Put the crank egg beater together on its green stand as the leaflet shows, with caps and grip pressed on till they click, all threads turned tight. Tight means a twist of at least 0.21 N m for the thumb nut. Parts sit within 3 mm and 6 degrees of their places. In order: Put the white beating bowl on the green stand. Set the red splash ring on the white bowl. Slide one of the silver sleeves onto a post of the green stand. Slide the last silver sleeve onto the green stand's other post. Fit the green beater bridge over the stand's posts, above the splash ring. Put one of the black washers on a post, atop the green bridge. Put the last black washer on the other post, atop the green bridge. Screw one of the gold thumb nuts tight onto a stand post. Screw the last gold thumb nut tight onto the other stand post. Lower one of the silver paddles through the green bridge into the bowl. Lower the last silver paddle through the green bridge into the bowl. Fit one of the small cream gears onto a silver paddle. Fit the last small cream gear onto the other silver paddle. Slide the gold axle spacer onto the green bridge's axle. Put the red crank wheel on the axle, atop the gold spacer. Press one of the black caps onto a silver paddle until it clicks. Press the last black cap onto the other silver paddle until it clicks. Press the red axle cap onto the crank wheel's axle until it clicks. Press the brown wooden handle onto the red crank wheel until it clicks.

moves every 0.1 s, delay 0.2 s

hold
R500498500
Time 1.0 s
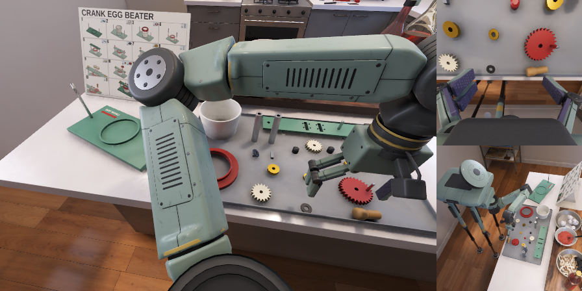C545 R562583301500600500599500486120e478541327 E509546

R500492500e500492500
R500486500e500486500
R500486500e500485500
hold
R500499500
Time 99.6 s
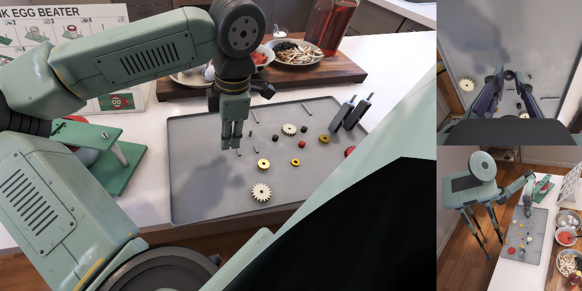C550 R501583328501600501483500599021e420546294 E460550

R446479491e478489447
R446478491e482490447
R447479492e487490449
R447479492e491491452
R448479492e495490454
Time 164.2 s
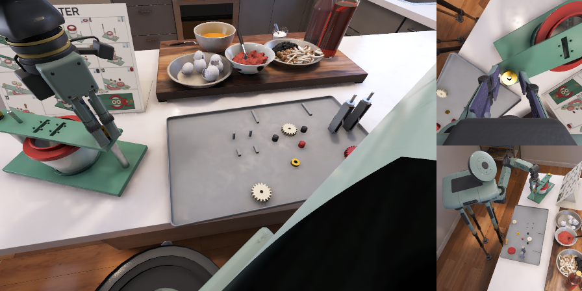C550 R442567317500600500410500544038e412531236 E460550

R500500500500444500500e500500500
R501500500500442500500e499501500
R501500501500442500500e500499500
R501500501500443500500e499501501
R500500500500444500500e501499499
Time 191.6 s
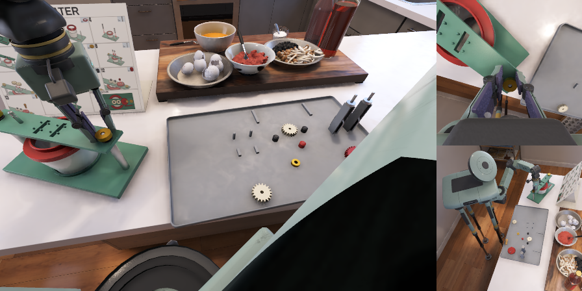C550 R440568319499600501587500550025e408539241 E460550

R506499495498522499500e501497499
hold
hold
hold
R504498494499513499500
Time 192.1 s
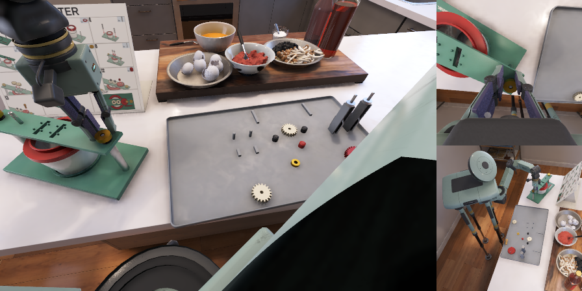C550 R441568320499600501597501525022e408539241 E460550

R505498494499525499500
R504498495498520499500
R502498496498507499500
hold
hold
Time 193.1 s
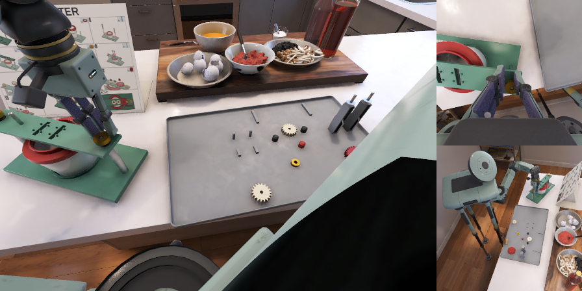C550 R442568319500600501598501479017e405544245 E460550

R499498496498500500500
R499498496498500500521
hold
hold
hold
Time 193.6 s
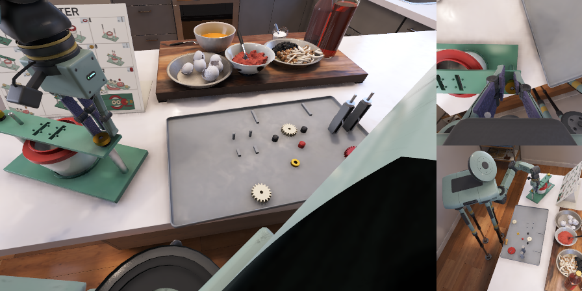C550 R442568319501600501597500476019e405545245 E460550

R500500498
hold
R500500500500496500500
R499500500500478500500
R498500500500458500500e510477484
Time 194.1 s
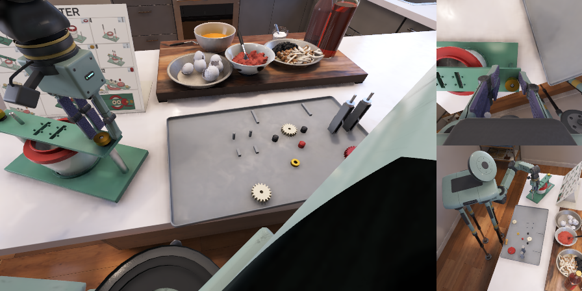C550 R442568318500600500597500477038e405544245 E460550

R497500499500449500500
R497500499500446500500
R498500499500447500500e513479485
R498500499500446500500e508487490
R499499498501446500500e501499496
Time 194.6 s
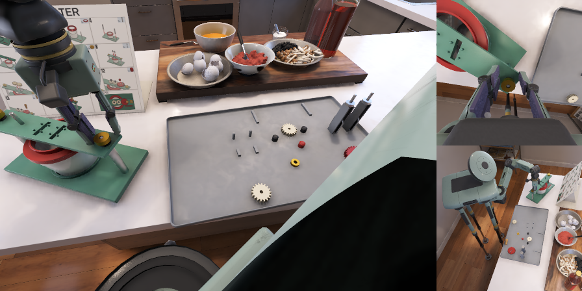C550 R441568318500600500585500552038e411532237 E460550

R501499499501449500500e497505499
R503500501501467500500
R504500503501488499477
R503499504501498499500
hold
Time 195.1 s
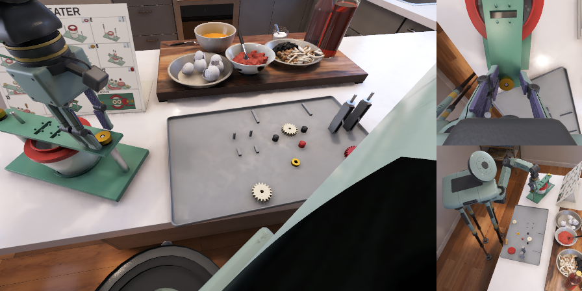C550 R440568316499600499524501597040e412531235 E460550

hold
hold
hold
hold
hold
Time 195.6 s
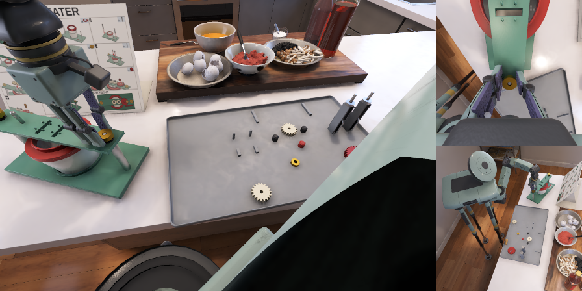C550 R440568317500600499523501597027e412531235 E460550

R502499505501520499500
R502499506501536499500
R503499505501530499500
hold
R504499501501503499490
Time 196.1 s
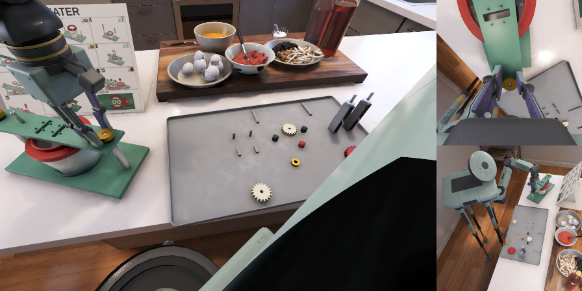C550 R440568317500600499551501586025e409537239 E460550

hold
hold
hold
hold
R505499501500515499500
R505499501500526499500
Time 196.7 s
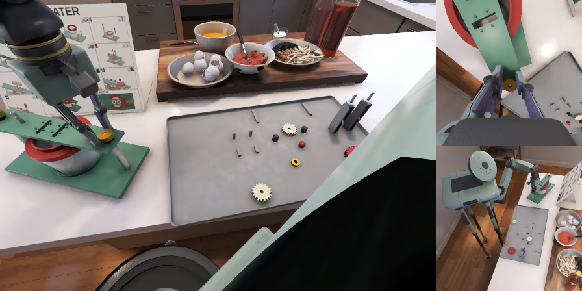C550 R440568318499600500555501584024e409537239 E460550

R506499500500522499500
hold
hold
hold
R506499498499516499505e503493497
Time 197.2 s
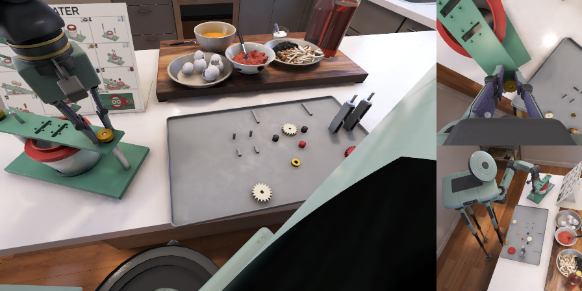C550 R440568318499600501573500568022e407541242 E460550

R506499498499527499500e501497500
R506499497499522499500e499503503
hold
hold
hold
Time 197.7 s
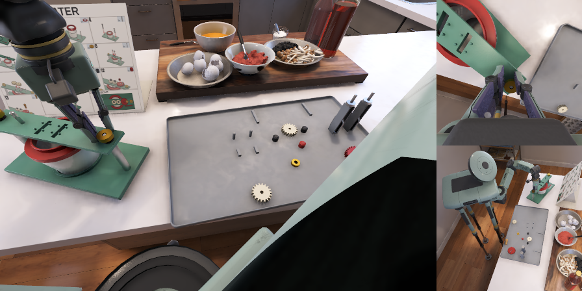C550 R440568319499600501588501548020e407541242 E460550

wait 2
R506499495498516499500e502495497
R507499495498528499500e500498500
R506499495498522499500e498503502
R504499495499510498500e498504501
Re500501500
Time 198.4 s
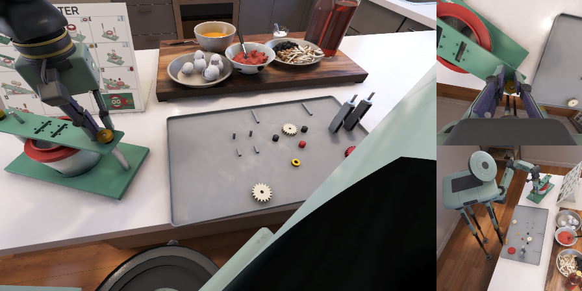C550 R441568319499600501596501527017e407540242 E460550

hold
R503498494498504499500
R504498494498516500500
R504498495499526500500e497508507
R503498496499521499500e499503503
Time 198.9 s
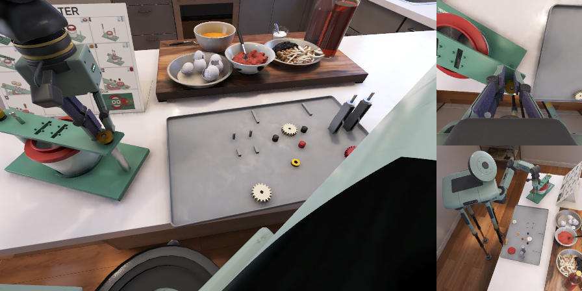C550 R441568319500600501598500521017e406542243 E460550

hold
hold
hold
R502498495498514500500
R503498495498524500500
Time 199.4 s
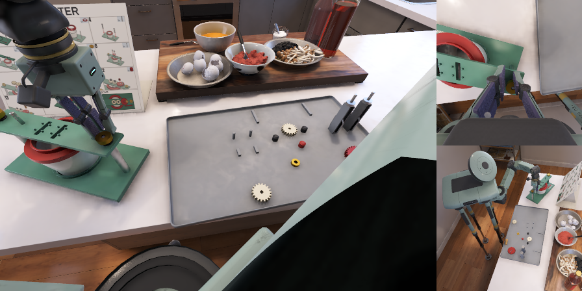C550 R442568319500600501600500500016e406542243 E460550

R502499495499520500500
R501500495499509500500
R500500495
hold
R500500495498502500522
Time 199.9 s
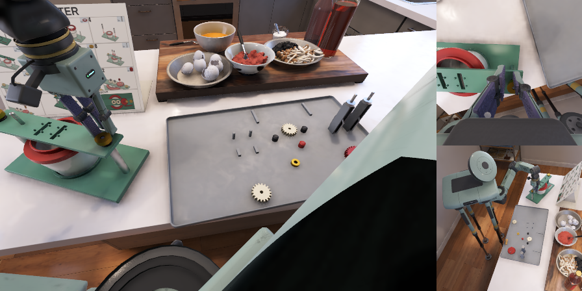C550 R442568319500600501597500478016e405546246 E460550

hold
hold
hold
hold
hold
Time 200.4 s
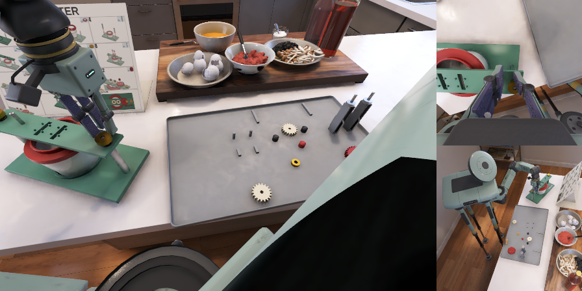C550 R442568319500600501597500477032e405546247 E460550

R500499495499498500500
R499499495499479500500
R498499496499459500500e509476482
R498499496499449500500e513470478
R498499498499447500500e516469480
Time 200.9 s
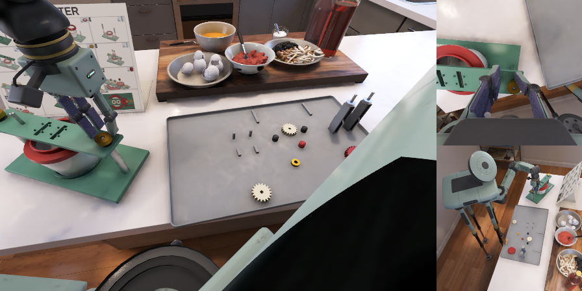C550 R442568319500600501600500498036e406542243 E460550

R497500499499446500500
R497500498500446500500e508486489
R498500497501445500500e501499495
R500500498501450499500e499502497
R503500501501468499500
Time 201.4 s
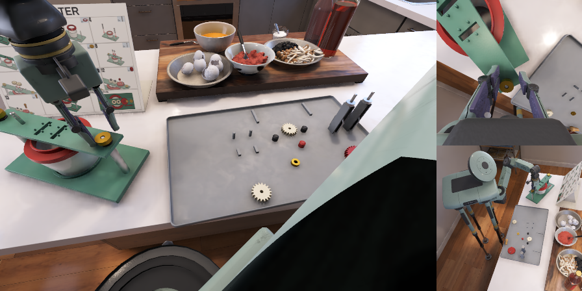C550 R440568317499600500558501581039e412532236 E460550

R506500502500488499476e500500502
hold
hold
hold
hold
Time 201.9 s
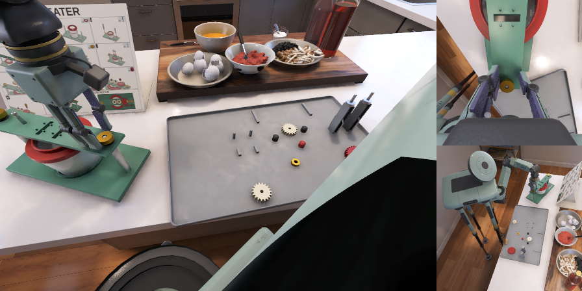C550 R440568316499600498524502597033e412531236 E460550

hold
R504499504502500499500
hold
hold
R504499505502500499518
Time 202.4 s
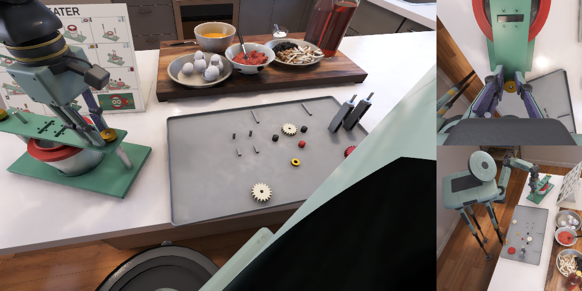C550 R440568316499600499523502597021e412531235 E460550

hold
hold
hold
R500500500500501500500
hold
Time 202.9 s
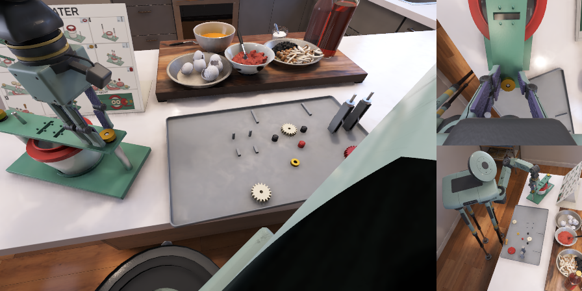C550 R441568317500600500523500597039e412531235 E460550

R500500499
R501500498
R503500497
R506500497
R507500498
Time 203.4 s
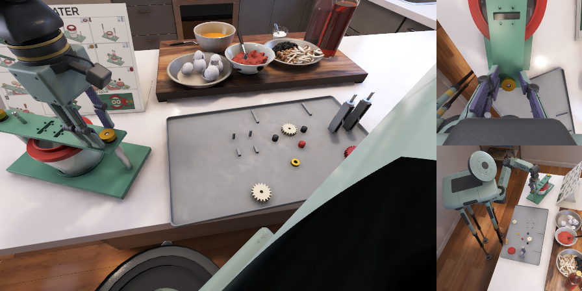C550 R441568317500600500524500597039e412531235 E460550

R506500498
R503500499
hold
hold
hold
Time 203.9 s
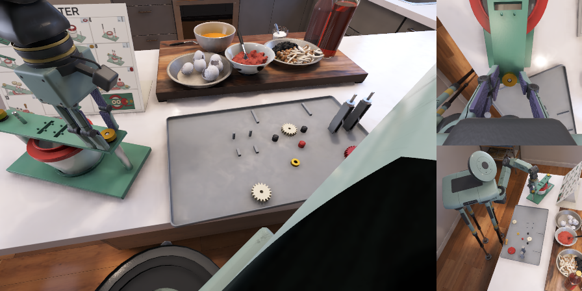C550 R443568316500600500524500597039e412531235 E460550

hold
R500500500500500500478
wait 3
R500500500
hold
hold
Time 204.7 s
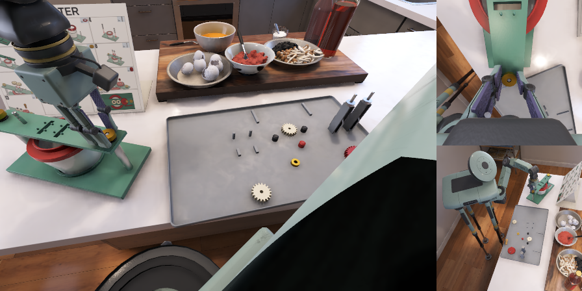C550 R443568316500600500524500597028e412531235 E460550

hold
R500500500500511500500
R500500501500520500500
R500500501500517500500
R499499501501508500500
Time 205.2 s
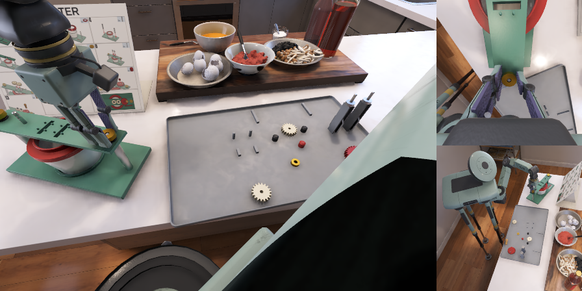C550 R444568316500600500532500595028e411533237 E460550

hold
hold
R498499501501508500500
R498499501501513500500
R498499501501511500500
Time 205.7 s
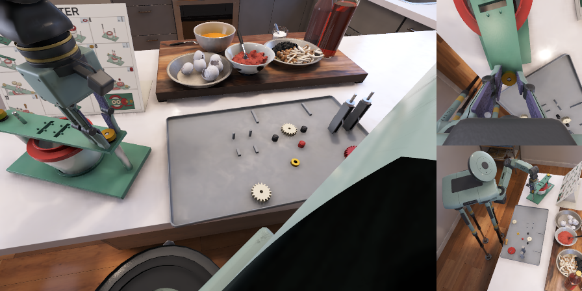C550 R444568316500600499542501591028e410535238 E460550

R497499502
hold
hold
R497499502501506501500
R497499502501510501500
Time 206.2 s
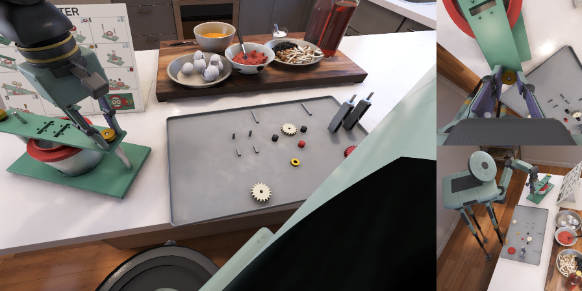C550 R444568316501600499553500585028e409537239 E460550

R497499503501509501500
R496499503
hold
hold
R496499503501505501500
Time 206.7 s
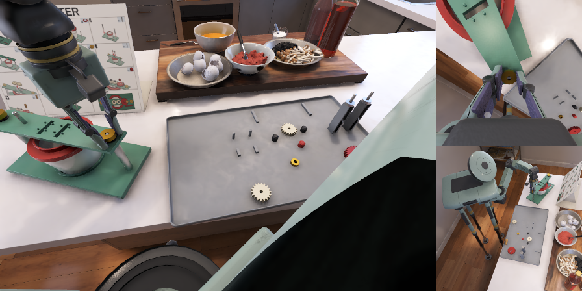C550 R445568316501600499561501579027e408538240 E460550

R496499504501510501500
R496499504502509501500
hold
hold
R495499504501501501512
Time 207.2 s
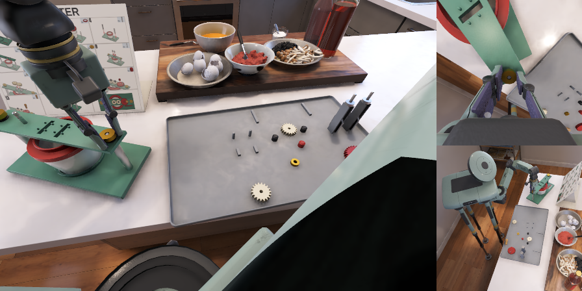C550 R445568316501600499568500573027e407540242 E460550

hold
hold
hold
hold
hold
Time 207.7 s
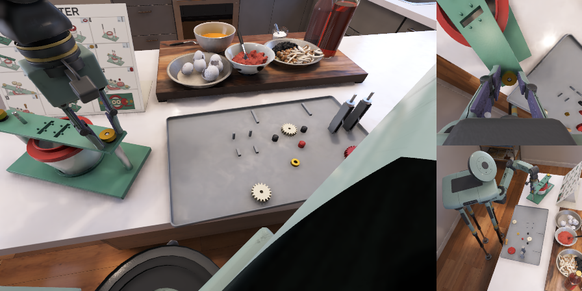C550 R444568317500600499568500573039e407540241 E460550

R500498501
R500489500e503492499
R503479500e506486501
R515472503500498500497
R529473507500495500500
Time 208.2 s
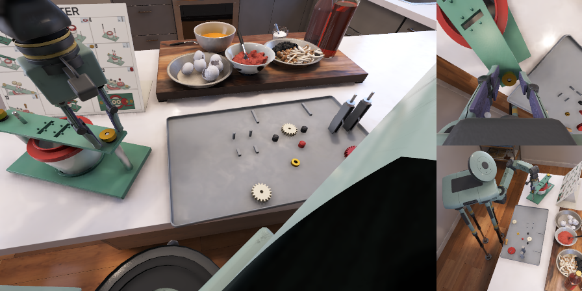C550 R444565317500600500569500573039e408537242 E460550

R543483511500492500500
R553495513500489500500e515478528
R555502514500489500500e510492540
R557503514500489500500e508502553
R557503514501489499500e511502553
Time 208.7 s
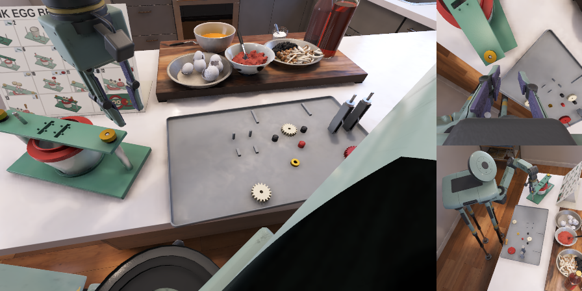C550 R463556322499600500558501581036e415526256 E460550

R557503514501489499500e516501553
R557503514500489499500e521504557
R558503515500489499500e526506559
R557503514500489499500e531505554
R558502514501488499500e536502549
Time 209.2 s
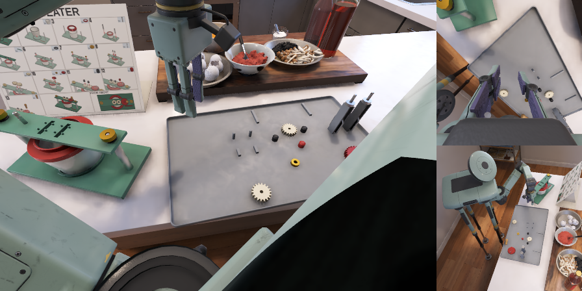C550 R493557329499600499541501591036e425527285 E460550

R558503514501488500500e540503546
R557503514501489500500e543505544
R558503514501489499500e546504539
R557503515501489499500e548505534
R557503515500489499500e551505530
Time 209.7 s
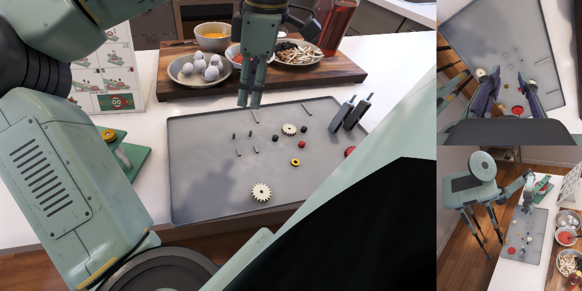C550 R523558337499600500522501598036e447528309 E460550

R557503514500489499500e552500523
R557503514501489499500e552495515
R556502514501489499500e554502515
R556502515501489499500e557509515
R556504515501489500500e558508510
